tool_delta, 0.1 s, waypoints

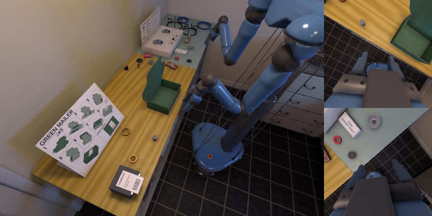R 452 818 1416, -21 94 26, 79 0 62, 82. L 162 772 632, -41 91 2, 3 -1 100, 60. Base. Camera 1003, 2 79 62, 100 -3 0

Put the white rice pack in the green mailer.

R501500501 L501501501500500500500 B479416594
